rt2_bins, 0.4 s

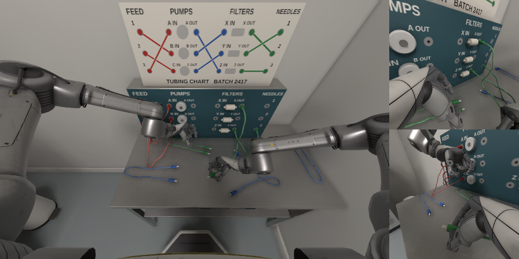R 412 -84 75, -35 57 -75, 86 51 0, 2, tips 18 38 122, 19 64 124, 7 49 67, -11 47 59. L 560 0 165, -22 -62 -75, -94 33 0, 17, tips 16 -28 122, 17 -74 124, 7 -47 80, -11 -43 71. Base. Head 0 46. Camera 138 1 685, 69 0 -72, 0 -100 0

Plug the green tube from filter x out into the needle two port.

0 141 93 150 139 141 45 255 129 134 125 130 123 124 128 128 128 128 128 128 128 127 128 128 128 128 214 128 128 128 128 128 128 128 128 128 128 128 128 128 128 128 128 128
